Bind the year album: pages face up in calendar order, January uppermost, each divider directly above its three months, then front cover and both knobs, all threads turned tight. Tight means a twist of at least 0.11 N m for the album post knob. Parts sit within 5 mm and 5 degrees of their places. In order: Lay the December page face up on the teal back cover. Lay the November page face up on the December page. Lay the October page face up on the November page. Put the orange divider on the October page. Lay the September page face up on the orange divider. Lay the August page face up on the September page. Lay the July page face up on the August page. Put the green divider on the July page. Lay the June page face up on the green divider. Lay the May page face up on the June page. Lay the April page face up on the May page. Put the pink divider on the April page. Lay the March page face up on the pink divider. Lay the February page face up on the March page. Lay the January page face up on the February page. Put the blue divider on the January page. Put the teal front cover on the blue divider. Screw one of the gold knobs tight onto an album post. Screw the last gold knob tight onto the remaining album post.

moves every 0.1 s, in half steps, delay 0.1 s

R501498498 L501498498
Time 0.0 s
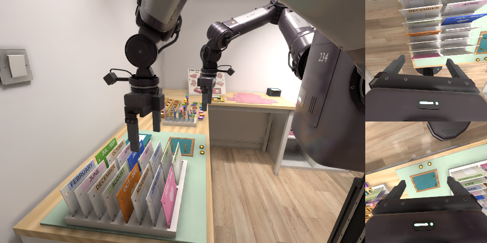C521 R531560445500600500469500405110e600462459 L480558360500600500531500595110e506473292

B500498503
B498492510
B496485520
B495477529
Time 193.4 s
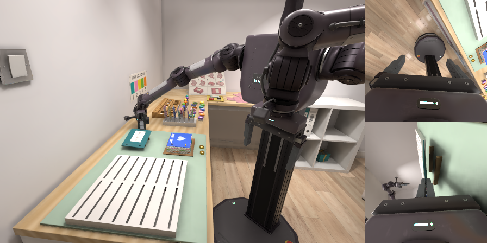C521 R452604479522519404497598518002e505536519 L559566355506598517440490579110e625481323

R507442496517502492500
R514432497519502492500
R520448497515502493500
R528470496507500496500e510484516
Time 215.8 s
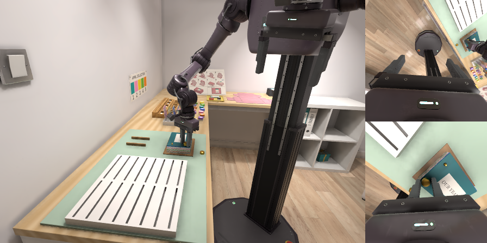C521 R509605441500600500416499555028e527516512 L559516355506598517440490579110e625431323

R500498502500388500500
R500500502500396498472e472480496
R502500501500434498500
hold
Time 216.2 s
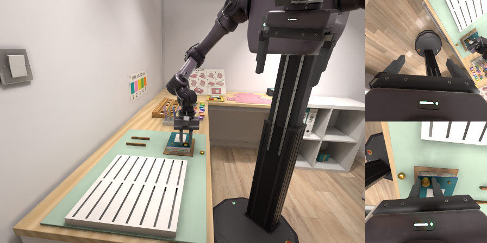C521 R509605441500600500401500488028e521512512 L559516355506598517440490579110e625431323

R502498500
hold
hold
R500498500499508502500
R500498500500548502500
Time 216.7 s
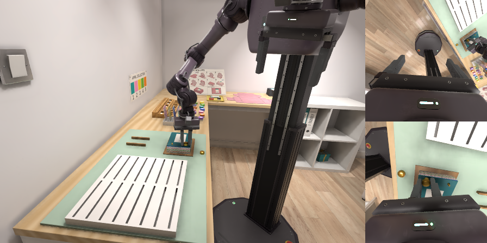C521 R509605441500600500401500487022e521512512 L559516355506598517440490579110e625431323

R500498500500592500500
R502498500500610500500e534528498
R502498500500614500500
R502498500500614500500
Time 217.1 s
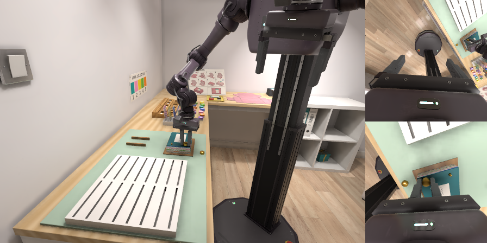C521 R509605441500600500415500552022e528517512 L559516355506598517440490579110e625431323

R502498500500614500500e545528492
R502498500500614500500
R502498500500614500500
R502498500500614500500e556530483
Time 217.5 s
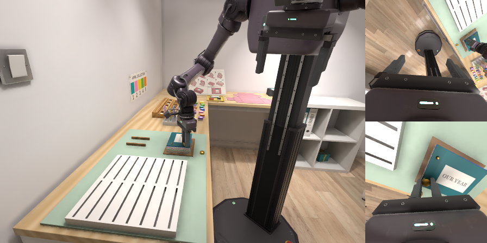C521 R509605441501600500485500599022e538523511 L559516355506598517440490579110e625431323

R502498500500614500500
R502498500500614500500e567530472
R502498500500614500500
R502498501500614500500
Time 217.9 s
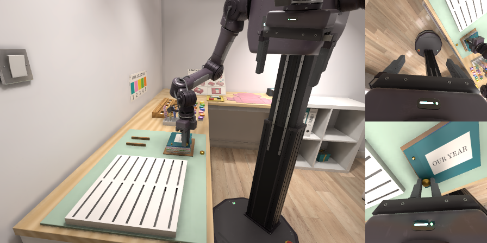C521 R509605441501600500566500575022e553529506 L559516355506598517440490579110e625431323

R502496501500614500500
R502498501500614500500
R502498500500614500500
R502496500500612500500
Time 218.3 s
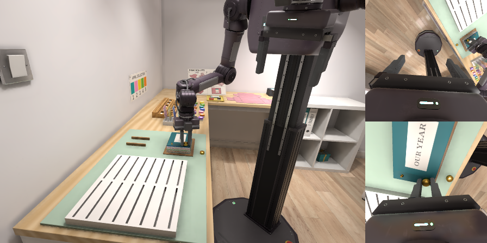C521 R509605441500600500600500498022e567531500 L559516355506598517440490579110e625431323

R502496500500614500500
R502498500500614500500
R502498500500612500500
R502496500500612500500
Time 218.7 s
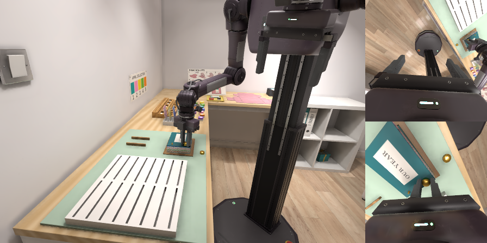C521 R509605441500600500563500422022e576531497 L559516355506598517440490579110e625431323

R502496500498614500500
R500498500498614500500
R502498501500604500500
R502496501500564500500
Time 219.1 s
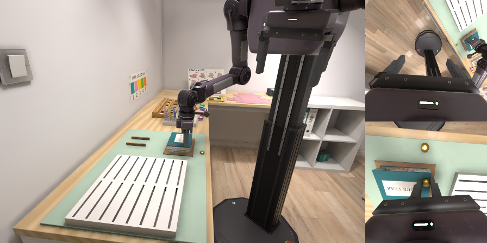C521 R509605441500600500482500402022e580531494 L559516355506598517440490579110e625431323

R500496500500522500500
hold
hold
hold
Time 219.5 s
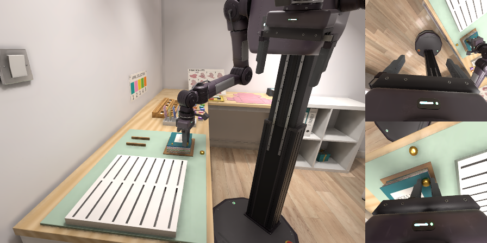C521 R509605441500600500464500407022e581531494 L559516355506598517440490579110e625431323

hold
hold
R500494500
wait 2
R500496500499500502510
R500496500499500502506
hold
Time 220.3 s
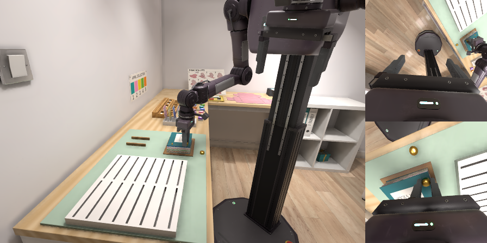C521 R509605441500600500464499407022e581531494 L559516355506598517440490579110e625431323

R500496500500500500500
hold
hold
R503500503500492500500
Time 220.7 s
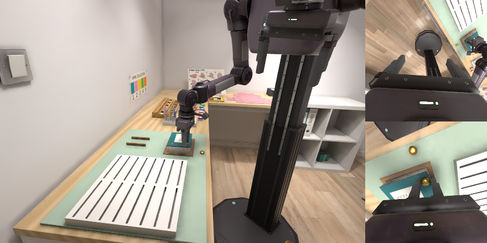C521 R509604440500600500464500407028e581531494 L559516355506598517440490579110e625431323

R503500503500452500500
R500500502500410500500
R500500502498392500500
R500498502498388499500
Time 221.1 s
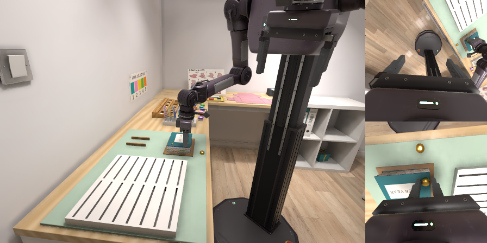C521 R509605440500600499509499400028e579531495 L559516355506598517440490579110e625431323

R502498501500388498500
R502500501500388500500
R500500502500388500500
R501500504500388500500e455504508
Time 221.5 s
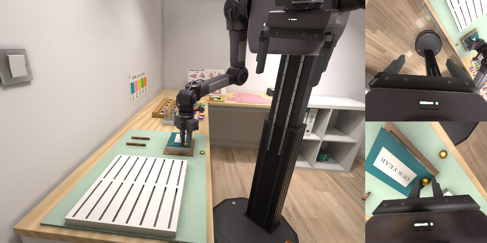C521 R509605440501600499581499442028e573532497 L559516355506598517440490579110e625431323

R500498502498388500500
R502498501500386498500
R502498501500388498500
R500500502500388500500
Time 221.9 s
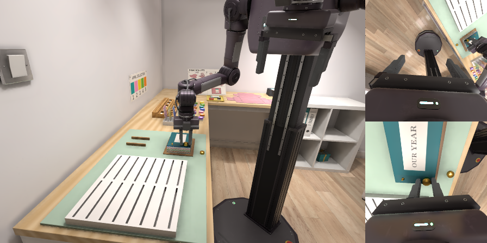C521 R509604441501600500597499525028e562531500 L559516355506598517440490579110e625431323

R502500501500388500500
R502500501500388498500
R500500502498390499500
R500498502498390499500e435474521
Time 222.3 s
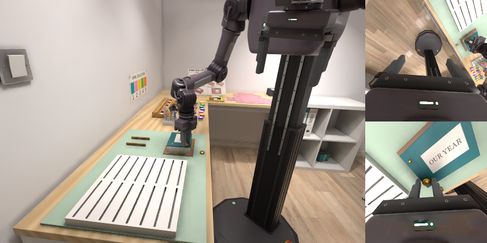C521 R509605441501600501544499590028e545527507 L559516355506598517440490579110e625431323

R502498501500388500500
R502498501500388500500
R500498502498388500500e450474507
R500498500498388499500
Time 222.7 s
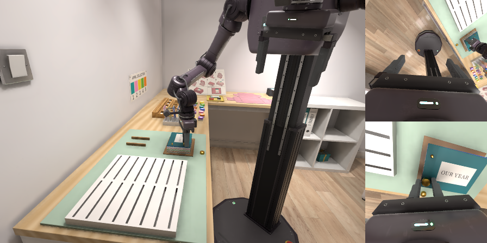C521 R509605441500600502462499592028e533521511 L559516355506598517440490579110e625431323

R502498500500388498500
R500498500500386500500
R502500500498386500500e467476501
R502498501498396499472
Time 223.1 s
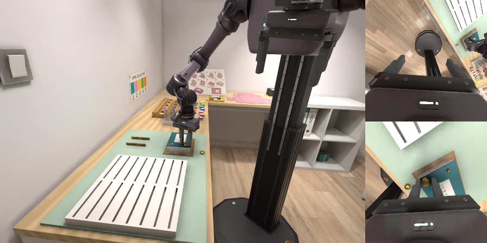C521 R509605441500600501405499531028e524515512 L559516355506598517440490579110e625431323

R502498501500436500500
R500498502500478500500
hold
hold
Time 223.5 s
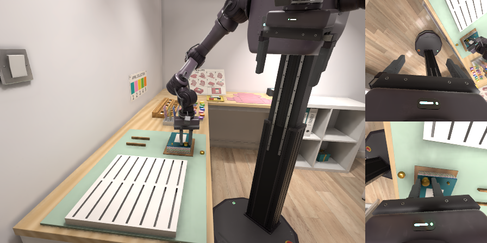C521 R509604441500600501400500491025e522513512 L559516355506598517440490579110e625431323

R500500500
R500500500500508500500
R500500500500548502500
R500500500500592502500
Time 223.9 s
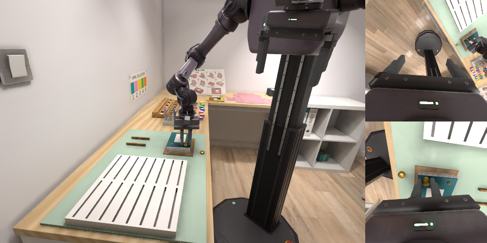C521 R509604441500600501400500499021e523514512 L559516355506598517440490579110e625431323

R500500500500612500500e538530495
R500500500500616502500
R500500500500616502500
R500500500500616502500e546530487
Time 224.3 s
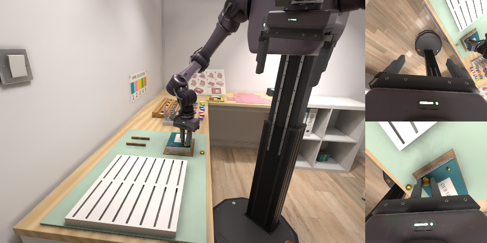C521 R509604441501600501431500573021e531519511 L559516355506598517440490579110e625431323

R500500500500616502500
R500500500500616500500
R500500500502614500500e558530476
R500500500502614501500
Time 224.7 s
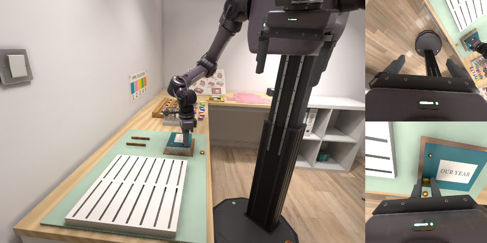C521 R509604441502600500512499599021e543526508 L559516355506598517440490579110e625431323

R502500500500614502500
R502500500500614500500e570526467
R502500500500614500500
R502500500500614500500
